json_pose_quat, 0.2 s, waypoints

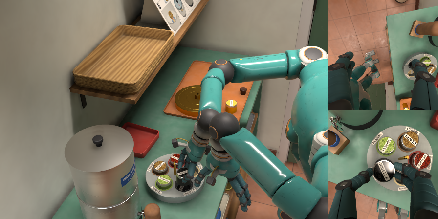R 513 147 93, 34 7 -94, 20 -98 0, 42, tips 0 -29 145, 12 30 146, -12 30 146. L 384 337 227, 0 0 -100, 92 -40 0, 126, tips 0 75 145, 12 -74 147, -12 -74 147. Camera 372 1083 1087, 16 -78 -61, -99 -16 -6
{"right": {"position": [0.513, 0.147, 0.093], "rotation": [0.018, -0.979, -0.101, -0.177], "gripper": 0.042, "thumb": [0.000, -0.029, 0.145], "index": [0.012, 0.030, 0.146], "middle": [-0.012, 0.030, 0.146]}, "left": {"position": [0.384, 0.337, 0.227], "rotation": [0.000, 0.838, 0.546, 0.000], "gripper": 0.126, "thumb": [0.000, 0.075, 0.145], "index": [0.012, -0.074, 0.147], "middle": [-0.012, -0.074, 0.147]}}

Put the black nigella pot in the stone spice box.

{"right": {"position": [0.514, 0.149, 0.084], "rotation": [0.014, -0.979, -0.102, -0.179], "gripper": 0.027, "thumb": [0.000, -0.015, 0.141], "index": [0.012, 0.018, 0.143], "middle": [-0.012, 0.018, 0.143]}}
